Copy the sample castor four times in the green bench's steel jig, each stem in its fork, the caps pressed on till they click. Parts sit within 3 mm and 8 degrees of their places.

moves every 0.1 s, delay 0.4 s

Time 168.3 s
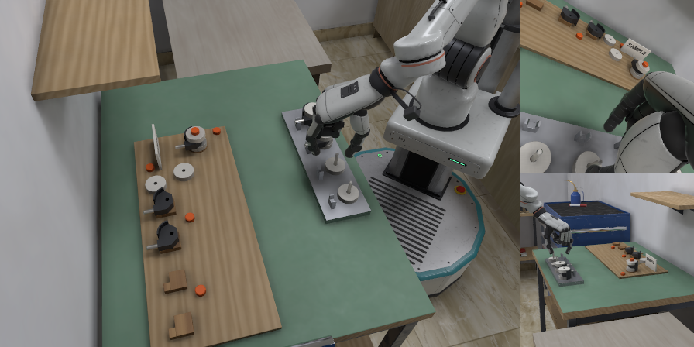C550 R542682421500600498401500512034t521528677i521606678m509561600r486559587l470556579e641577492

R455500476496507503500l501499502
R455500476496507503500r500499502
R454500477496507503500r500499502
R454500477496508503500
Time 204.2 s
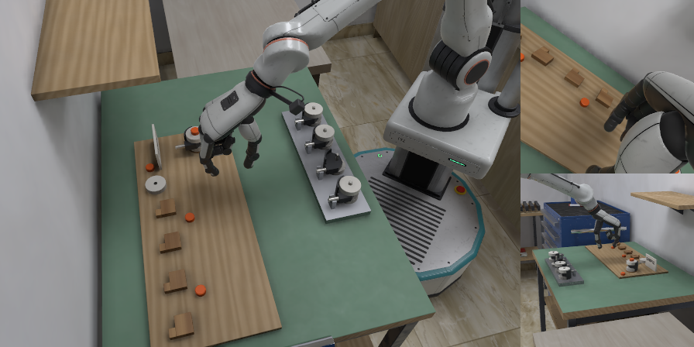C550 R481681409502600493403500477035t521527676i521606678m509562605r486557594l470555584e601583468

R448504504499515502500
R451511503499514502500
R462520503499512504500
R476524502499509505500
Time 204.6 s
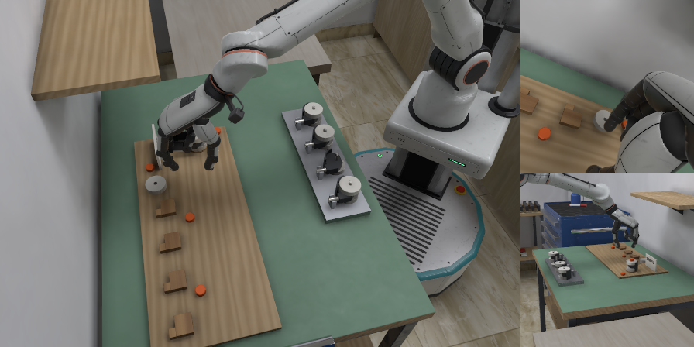C550 R458681411501600491400501504035t521527676i521606678m509562605r486557594l470555584e585592462

R487522500500505502500
R495518499501503499500
R499510499
R501502499
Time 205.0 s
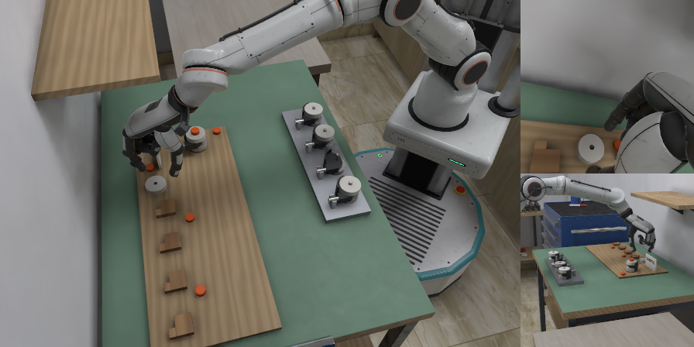C550 R439688413497599489403500523035t521527676i521606678m509562605r486557594l470555584e569607456

hold
R501499500
R501500500
R502504500
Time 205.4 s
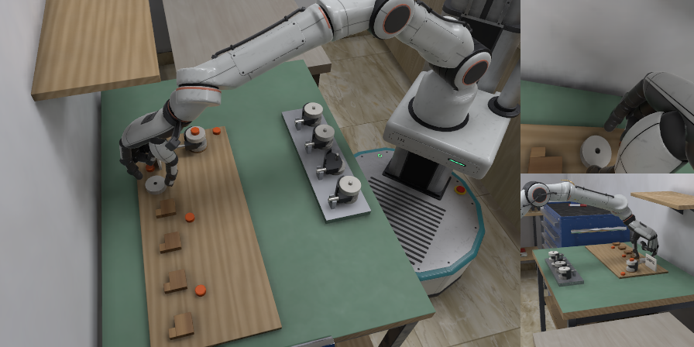C550 R436694413498599490404500527035t521527676i521606678m509562605r486557594l470555584e565613454

R502509499
R501510499
R501508500
hold
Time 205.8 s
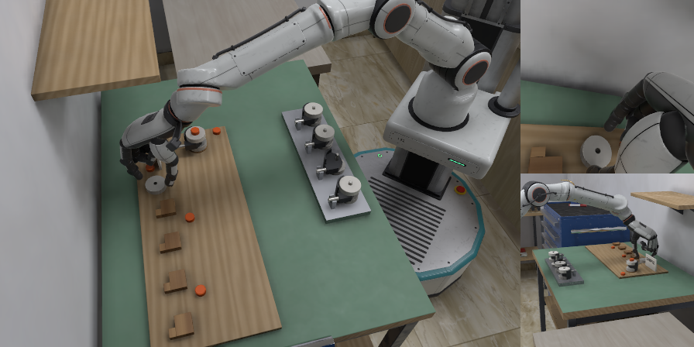C550 R436695413497599490404500527035t521527676i521606678m509562605r486557594l470555584e565613454

hold
R502501500t500503500i500498500
R503501500t500505500i500496500
hold
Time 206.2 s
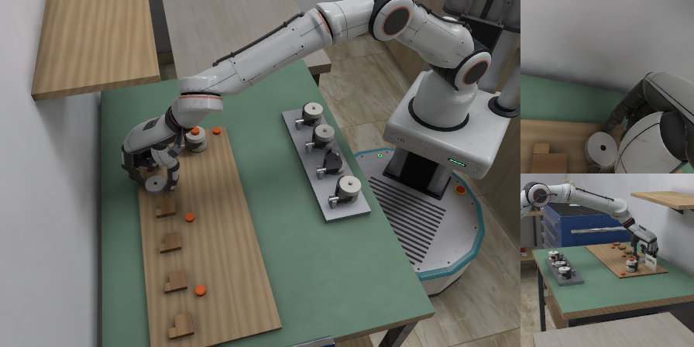C550 R436698412497600491404500527035t521527676i521606678m509562605r486557594l470555584e565614454

Rt500504500i500496500
Rt500503500i500496500
Rt500503500i500496500
Rt500503500i499496500
Rt501499500i499500500
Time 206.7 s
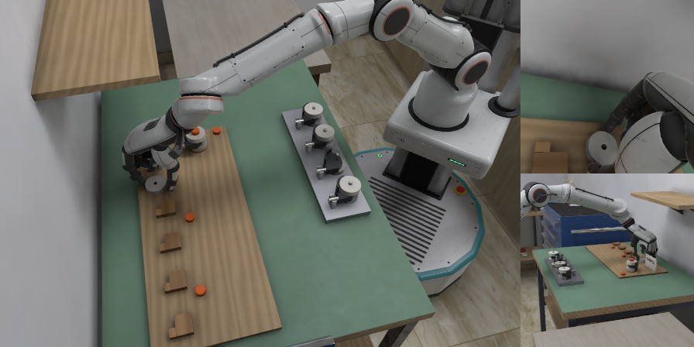C550 R437699412497600491404500526029t521532676i521603678m509562605r486557594l470555585e565614454

Rt501506499i501494499m500500498r500500498l500500499
Rt501513497i502487497m500499495r500500496l501500496
Rt501518496i502483496r500500496
R502499501m500500495r500500496l501501496
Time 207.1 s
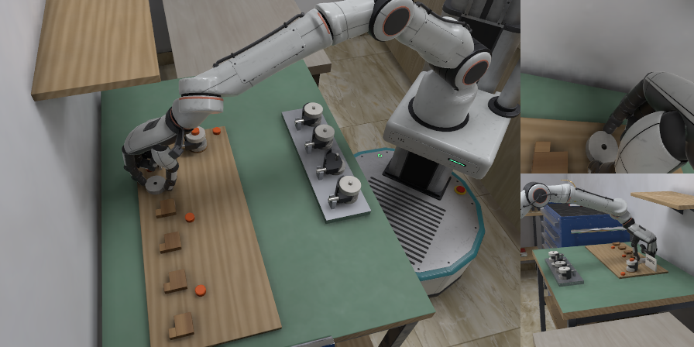C550 R437699412497600491404500526025t521534677i521600678m509562605r486557594l470555585e565614454

R502492501t501518496i502483496m500500495r500500496l501501496
R502483501499500500500m500500496r500501496
R504471501499498500500t501517496m500500496r500501496l500501497
R510465502500496500500m500500496r500501496l500501497
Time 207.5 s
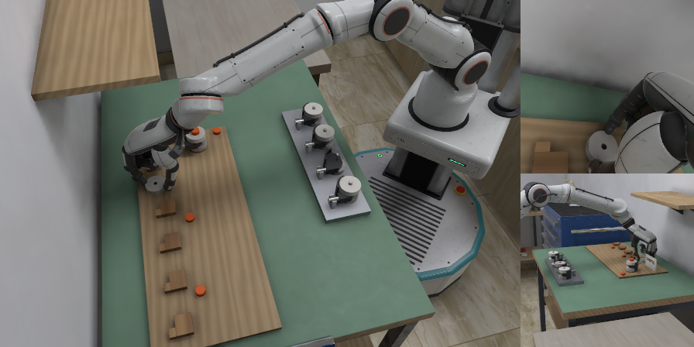C550 R437699412497600491404500526022t521536676i522598678m509561600r486557590l470556581e565614454

R522464503500493500500m500500496r499501496l500501497
R535469504500490500500m500501497r499501496l500501497
R545479506500488500500
R551490507500487499500m500502498r500502498l500501498
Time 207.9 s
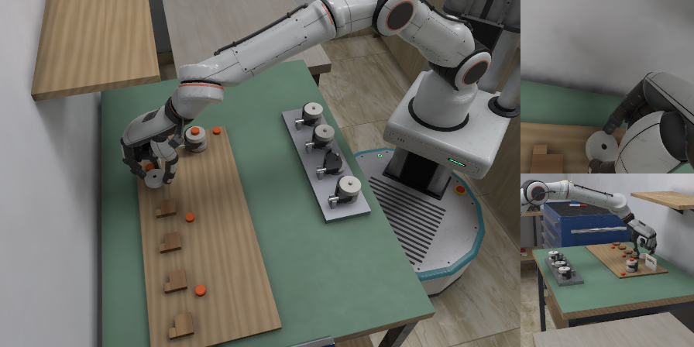C550 R438691412498599490403500524022t521536676i522598678m509561594r486558585l470557576e566611455

R552497507500486499500
R552499507499485499500
R552499508499484498500
R552499508500484498500
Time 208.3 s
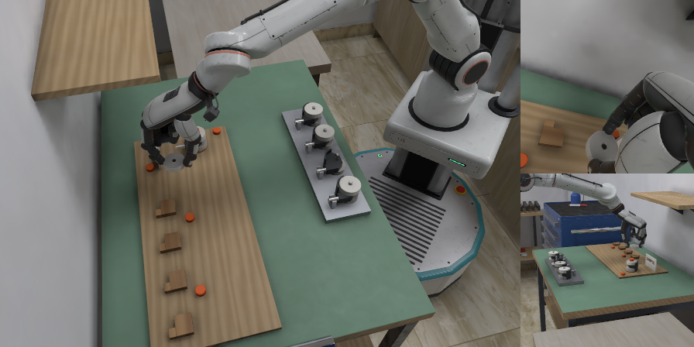C550 R454680414498600490400499509022t521536676i522598678m509562591r486559580l469559573e579596460

R552499507500484498500
R552499507500483498500
R553499507500483498500
R552499507499484498500
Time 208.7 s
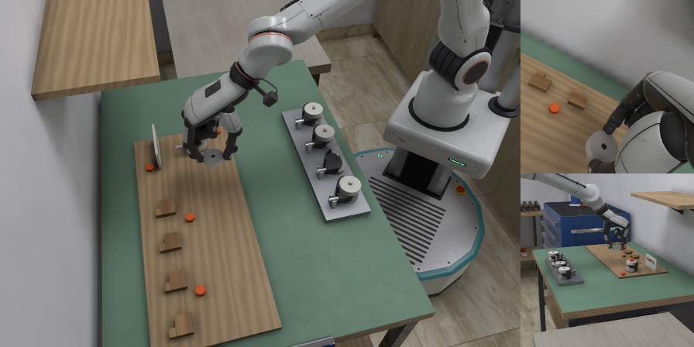C550 R476680416500599490401499486023t521536676i522598678m509563589r486560580l469559572e597584468

R552499507499484498500
R552500507500484498500
R552500506500485498500
R551499506500485497500
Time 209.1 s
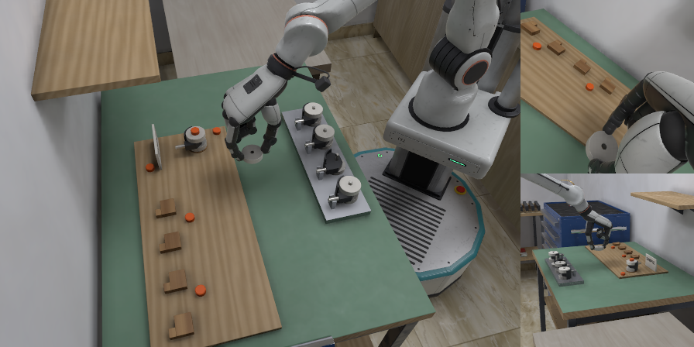C550 R499679419502600491407499462023t521536676i522598678m509563589r486560580l469559572e613578475

R551499506500486497500
R548500506500488498500
R543501505500490498500
R536501504500493498500
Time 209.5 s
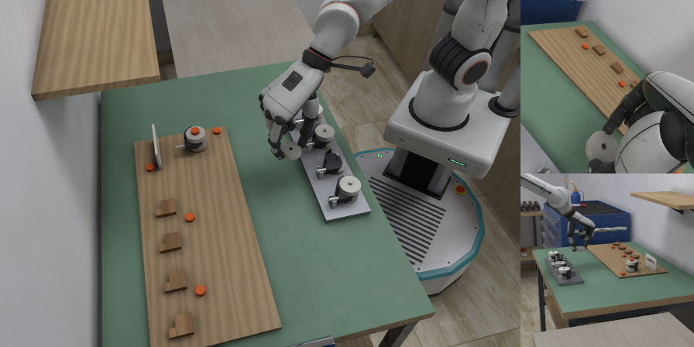C550 R522680421504600492418499442023t521536676i522598678m509563589r486560580l469559572e630576482

R526503503500495497500
R517505502
R507504501500499498500
hold
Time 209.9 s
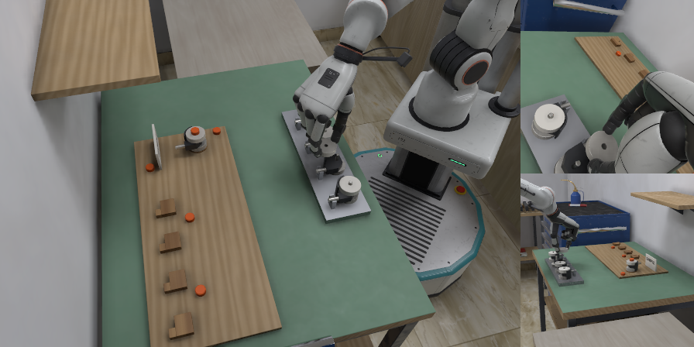C550 R542680423505600493429499430023t521536676i522598678m509563589r486560580l469559572e646577488

hold
R500505501
R501509501t500517496m500501499r499501499
R500509501
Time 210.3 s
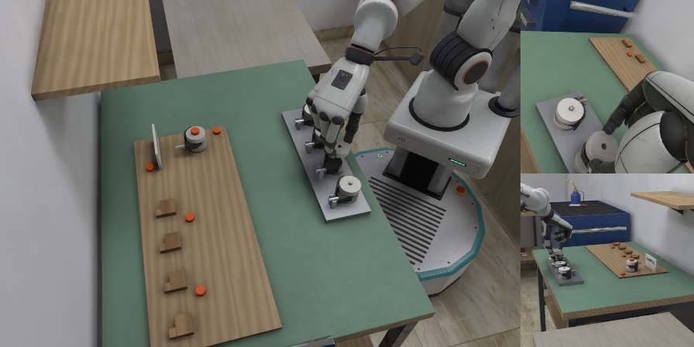C550 R548681424507599493431500427023t521536676i522598678m509563589r486560580l469559572e651579490

R498506500
R499505500
R500504500
hold
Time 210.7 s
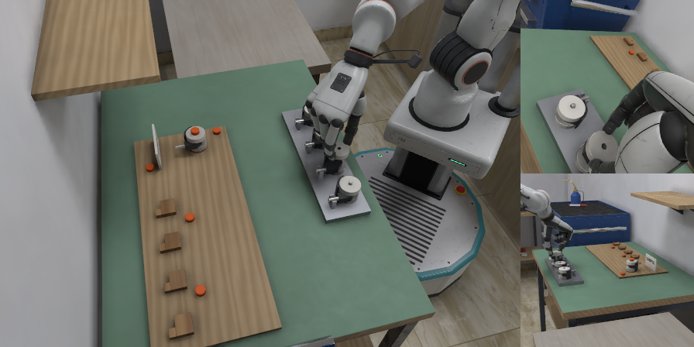C550 R548683424508599493431500427023t521536676i522598678m509564589r486560579l469559572e650578489

R500500500
hold
hold
R500505500
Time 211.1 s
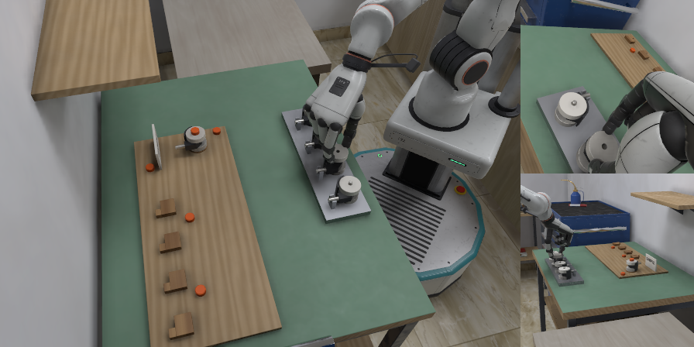C550 R548686424508599493431500427023t521536676i522598678m509564589r485561579l469559572e649578489

R500510500
R500511500
R500507501
R501504501
hold
R500501500
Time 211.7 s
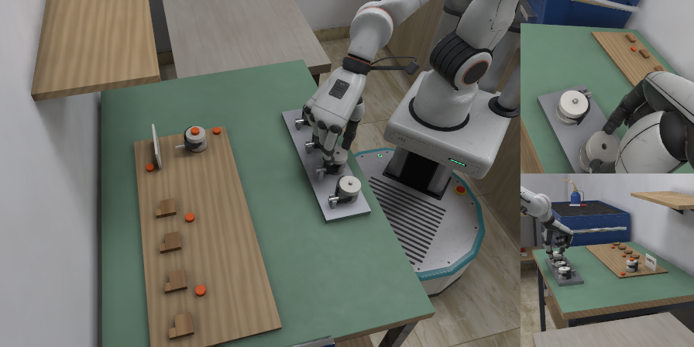C550 R548688424508599493431500427023t521536676i522598678m509564589r485561579l469559572e647578488

hold
Rt501513497i502487497
Rt500504499i500496499
Rt500499500i500501500
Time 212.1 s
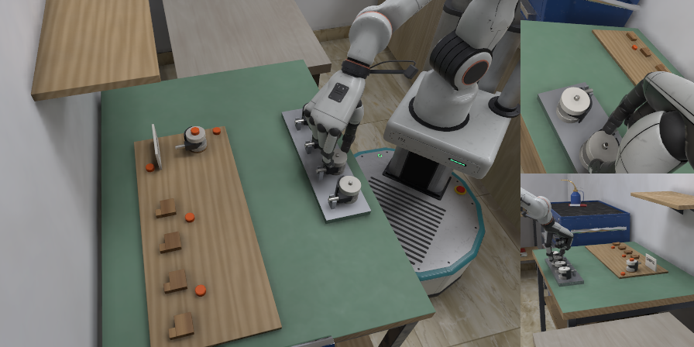C550 R548690424508599493431500427023t520536676i522598677m509564589r485561579l469559572e647577488

Rt500499500i500501500
R500500500t500499500i500502500
R500496500t500498500i500502500
R500490500t500493500i500506500m500499503r500499502l500499502
R500483500t501493500i500506500m500499508
R500481501i500503500m500499508r500498508l500499506
R500484500i500501500m500500509r500498506l502496506
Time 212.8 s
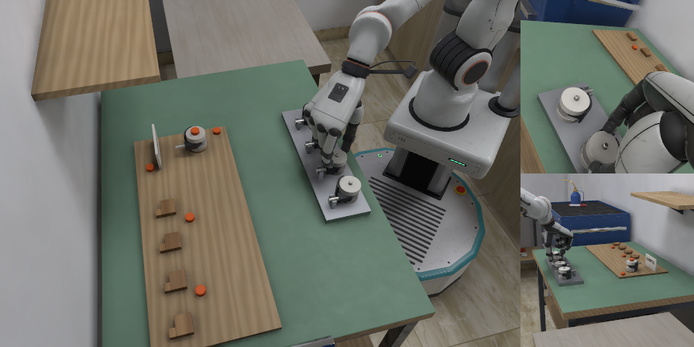C550 R548690424508599493431500427027t520534676i521601677m509564589r485561579l469559572e646577488

R500490500m500499508l502498507
R500496500m500499507r501498505l501499506
Rl500501504
Rr500500503l500500503
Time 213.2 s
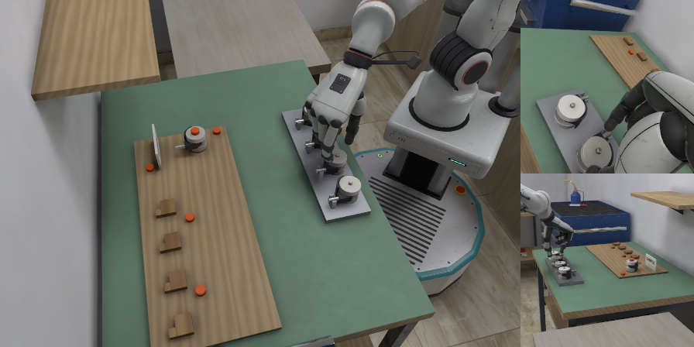C550 R548683424507599493431500427036t521527676i521606678m509563597r485558585l468558577e650578489

R500499500r500500503
Rl501500501
Rt500495502i500506502r500500501
Rt499483503i499520503
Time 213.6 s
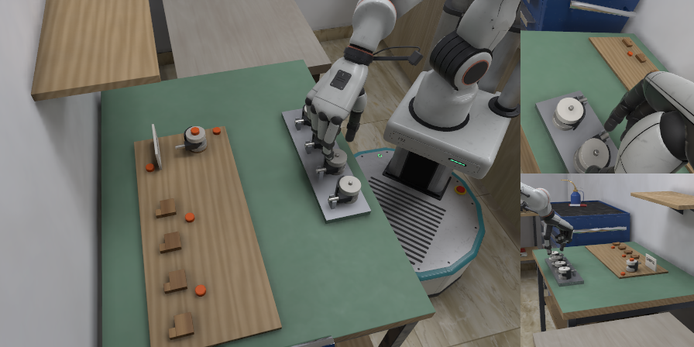C550 R548681424508599493431500427036t521527676i521606678m509562605r486556591l469556584e651578489

Rt501474502i500527501
Rt500467497i500531496r500501501
Rt501475496i501521496
Rt500486497
hold
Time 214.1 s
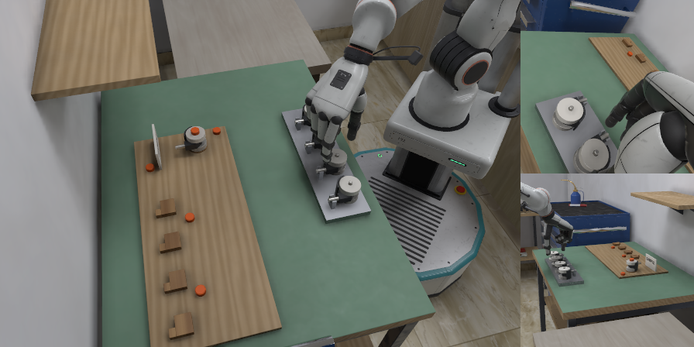C550 R548681424508599493431500427056t521514679i521622680m509562605r486556593l470556585e651578489

hold
R495498498t500503501i500498501
R489495496t500508502i500492502
R480496492500501500500t500511501i500488501
R473499489500501501500t500512500i500490500
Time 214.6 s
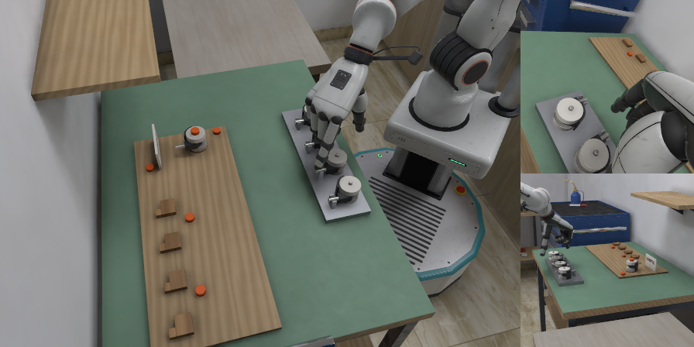C550 R548681424508599493431500427100t522484675i522648676m509562605r486557594l470556585e651578489

R467500486500501501500t500510500i500493499
R463500484500502502500t500511500i500491500
R459500483500503502500t500512500i500489500
R458500482500502502500t500511500i500490500
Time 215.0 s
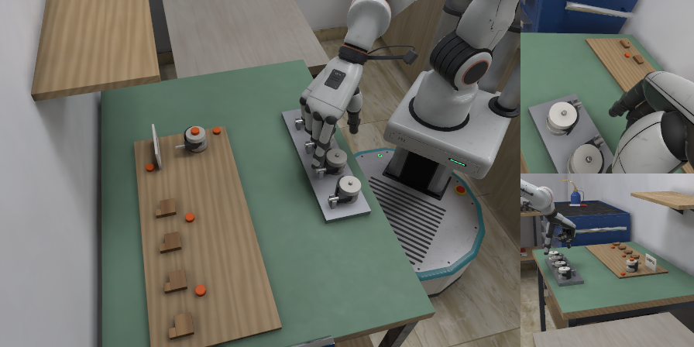C550 R543680422508599493431500428086t522493677i522638679m509562605r486557594l470556585e646577488

R457499482500502503500t499510500i499490500
R458499482500503503500t500509499i500489495
R459500482500503503500t500509495i500489490
R458500482500503503500t500509489i501489482
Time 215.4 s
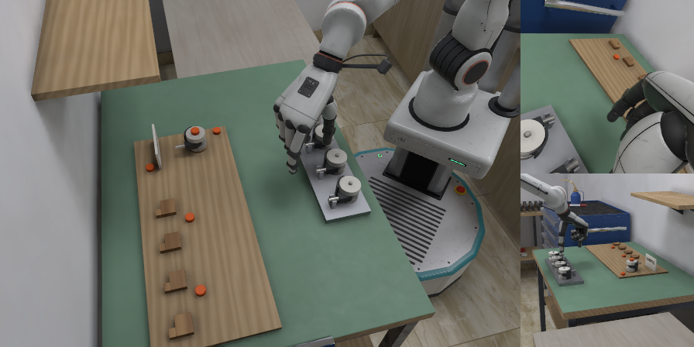C550 R527680416507600494429500430064t522507677i522625678m509562605r486557594l470556585e631576482

R457499482500503503500t501509483i502489484
R458499482500503504500t500503491i502490490
R459499482500503504500t501505490i501496497
R458499481500503504500t501507494i500497500
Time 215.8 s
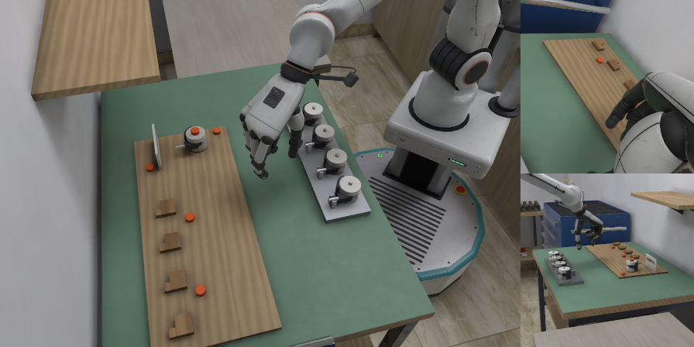C550 R511680409505600495427500431046t522519676i522611675m509562605r486557594l470556585e614578475

R458500482500503503500t500504499i500499500
R459502482499503503500i501496499m500500499r499500498l500500499
R461507483499503503500t500498498i500498499m499500500r499500500l500499500
R465514485500502503500t501502497i500499500
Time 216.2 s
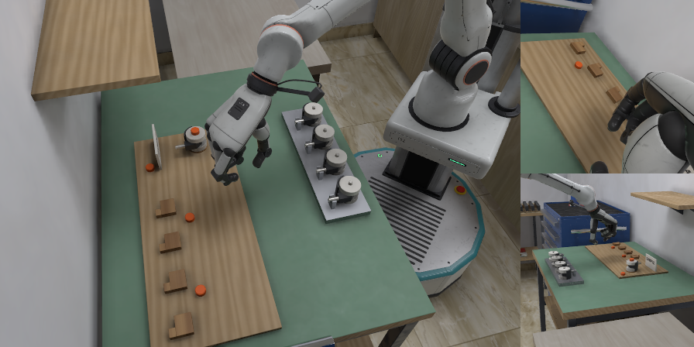C550 R489680401502600496424499435028t523529660i524596657m509562605r486557594l470556585e599583468

R471522488500502503500m500500501r500500501
R477526490499502503500t501506499
R485527493499502503500t501504499i501497499m500500499r500500499l500501499
R491526496500501503500t501507498i501493498m500500496r500500496l501501497
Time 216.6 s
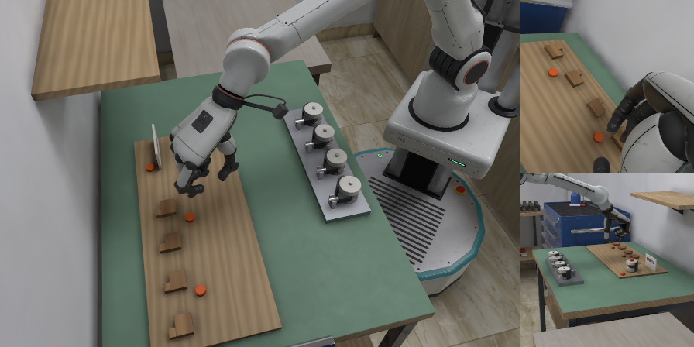C550 R471682393500600497421498438023t523533657i524593656m509562605r486557593l470556584e585592461

R496522499t500499500i500499500m500500501r500501500l501500500
R499516500t500500501i499503501m500500502r500500502
R501508500499501501500r500500502
hold
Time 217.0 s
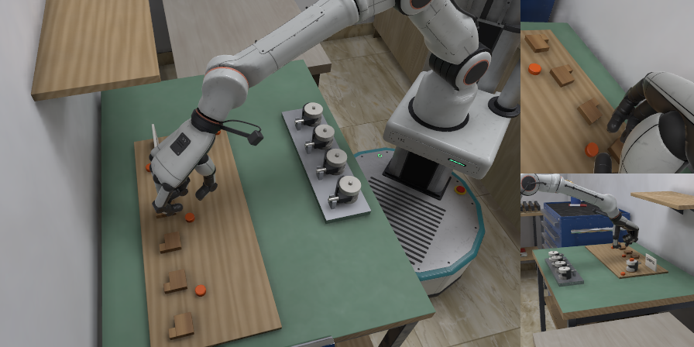C550 R461691389499600497420497440019t524538655i524594656m509562605r486557594l470555585e575602456

hold
hold
hold
hold
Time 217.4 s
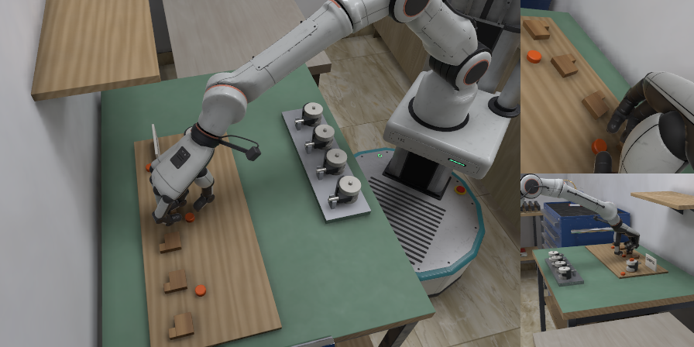C550 R458701389497600497420496441016t524540655i524593656m509562605r486557594l470555585e573604455

hold
hold
R502503500
R503508500
R503509500
R502507500
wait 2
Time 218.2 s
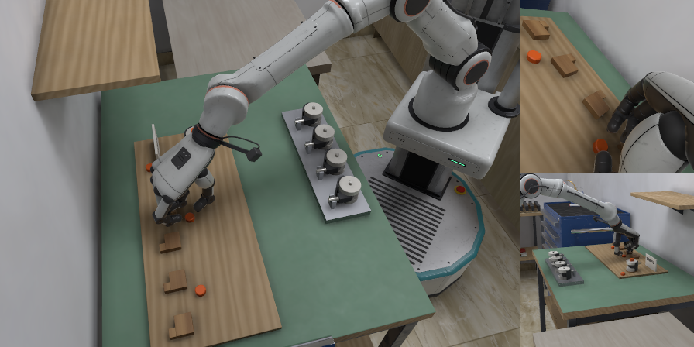C550 R459701388497600497420495441016t524540655i524594656m509562605r486557594l470555585e573604455

R501500501500500501500
hold
Rt500499500
R500500500t500504500i500497500
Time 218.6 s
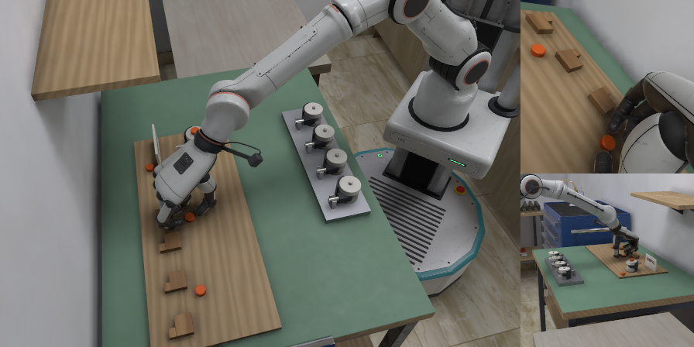C550 R459704388497600497420496441016t524540655i524594656m509562605r486557594l470555585e572605455

Rt500506500i501495500
R500500500t500504500i501495500
Rt500502500i501495500
Ri500495500
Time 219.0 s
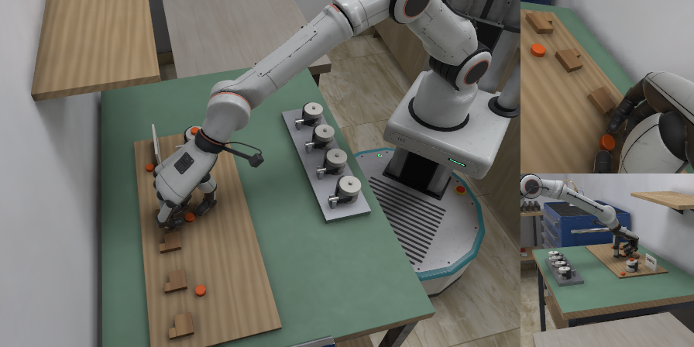C550 R459705388496600497420495441016t524540654i524594656m509562605r486557594l470555585e572604455

Rt500501500i500495500
Rt500503500i500499500
Rt500500499i500499499r500500499l500500499
Rt500502499i500497498m500500496r500500496l500501497
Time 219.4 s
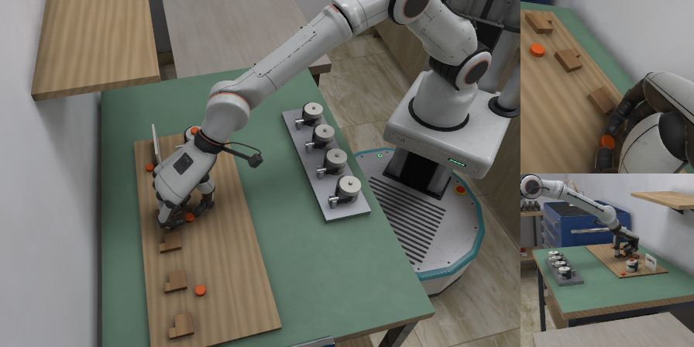C550 R459705388496600497420495441008t524545654i525588656m509562605r486557594l470555585e572605455

R501500500r500500496l501500496
Rt501503500i501496499m500500495r500500496l501501496
Rt501504499m500500495r500500496l501501496
R501499500r500501496l501501496
R501493500i500496499m500500496r500501496l500501497
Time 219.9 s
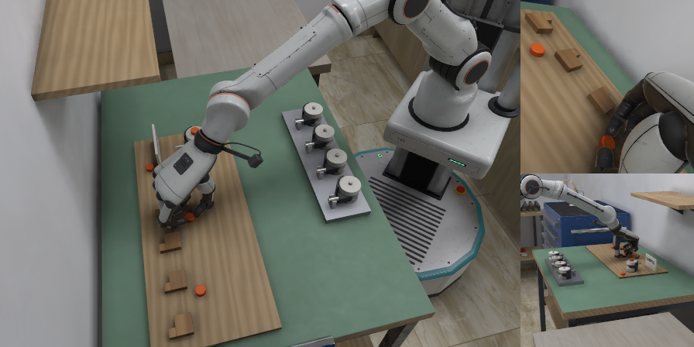C550 R459705388496600497420495441006t524546654i525585656m509562603r486557591l470556582e572605455

R501485500m500500496r500501496l500501497
R502474501t500504499m500500496r500501496l500501497
R505466501i501495498m500500496r499501497l500501497
R512458502
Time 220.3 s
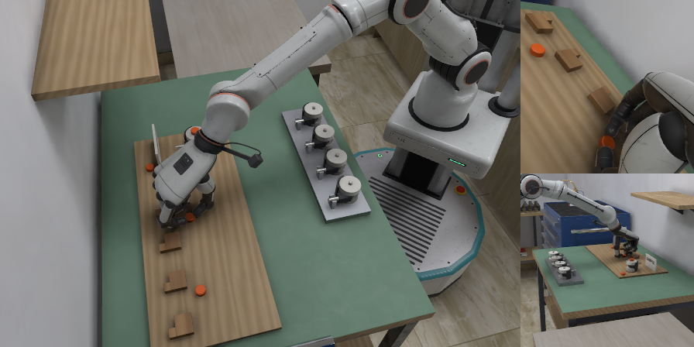C550 R459705388496600497420495441006t525546654i526585656m509562597r486557586l470557577e572605455

R521456504m500501497r499502498l500501498
R534464506
R544476507m500502499r500502499
R550488509
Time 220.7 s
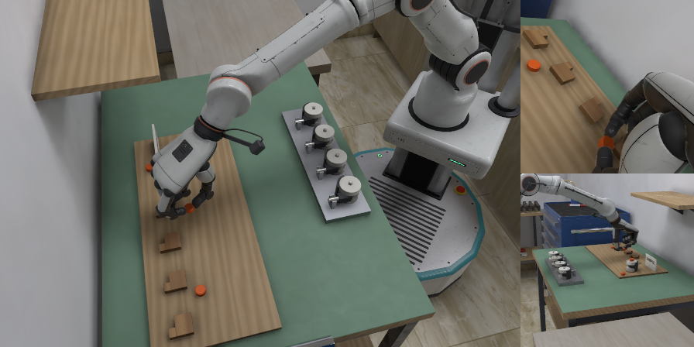C550 R460693388496600497420495441005t524546654i525584656m509562591r486558581l469559574e575601456

R553496510
R555500510
R555500510
R554499509
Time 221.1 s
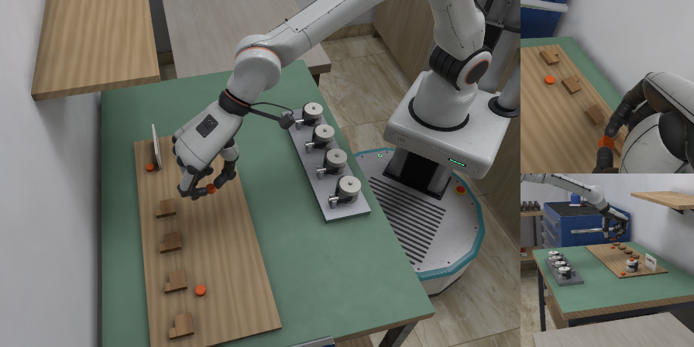C550 R476680390495600496419494441006t524546654i525584656m509564589r486560580l469559572e589590461

R554499510
R554500510
R554500509
R554500509
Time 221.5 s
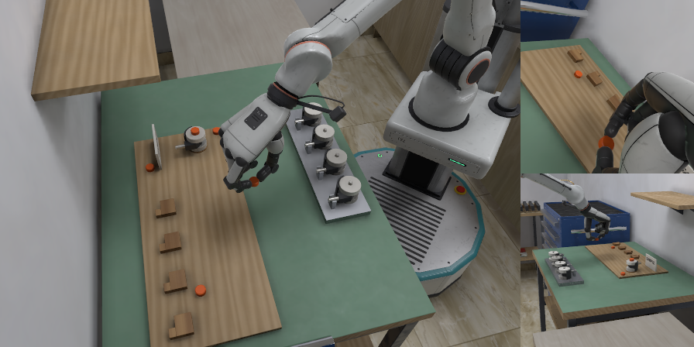C550 R499679394494600496419493441006t524546654i525584656m509564589r486561580l469559572e607581468

R554500510
R553501509
R552504509
R544509508
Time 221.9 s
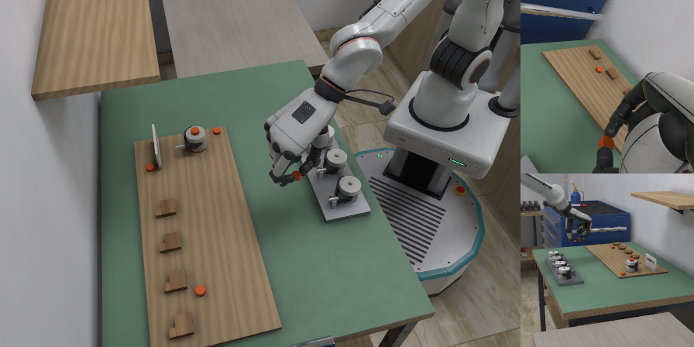C550 R522679397494600496419493441006t524546654i525584656m509564589r486561580l469559572e624576477

R535514506
R522517503
R511517501501499498500
R505511500
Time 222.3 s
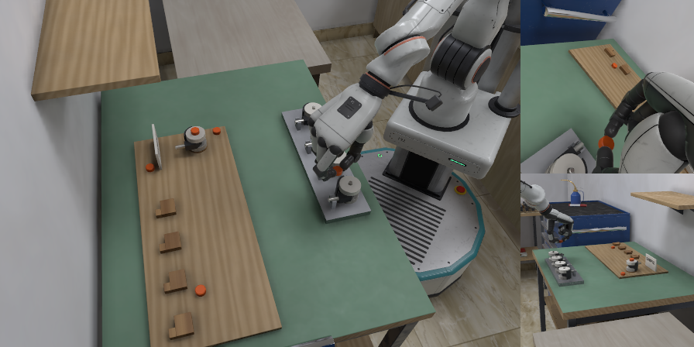C550 R544680401494600496419493441006t524546654i525584656m509564589r486561580l469559572e640577490

hold
hold
hold
hold
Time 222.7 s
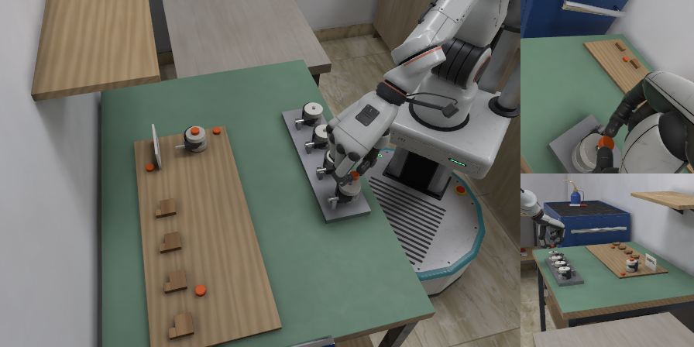C550 R553686402495600497420494441006t524546654i525584656m509564589r486561580l469559572e643578494

hold
R499500500
R499501500
hold
R500500501
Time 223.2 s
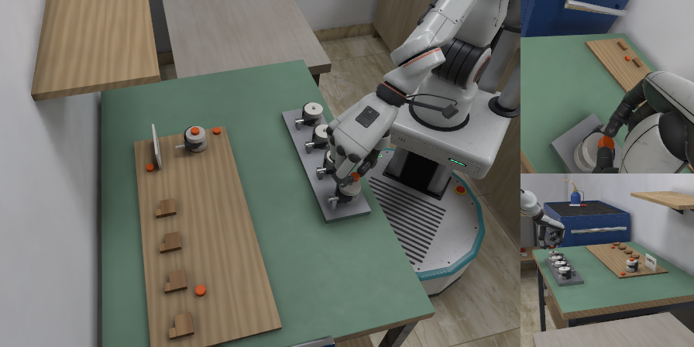C550 R553687402496600497420495440006t524546654i525584656m509564589r486561580l469559572e643578494

hold
hold
R498502501
R497504501
R498505501
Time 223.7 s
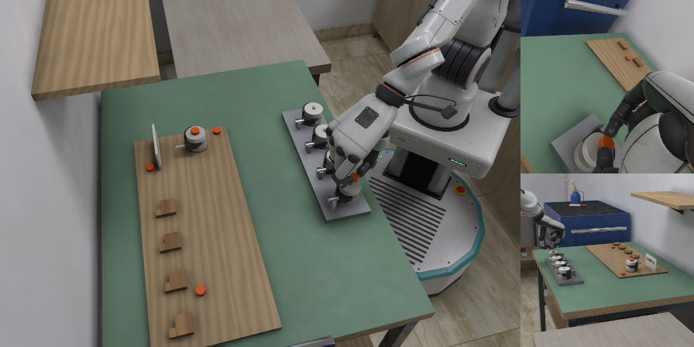C550 R553687402496600497420495440006t524546654i525584656m509564589r486561580l469559572e642577493

R499505500
R498505500
R497505500
R498505500
R500503500
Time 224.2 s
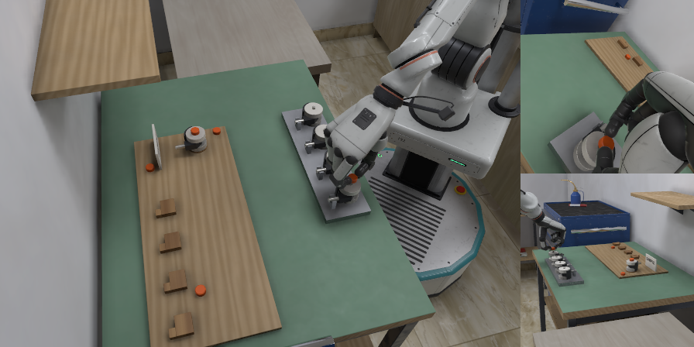C550 R552689402496600497420495440006t524546654i525584656m509564589r486561580l469559572e642577492

R501502501
hold
hold
Ri501497499
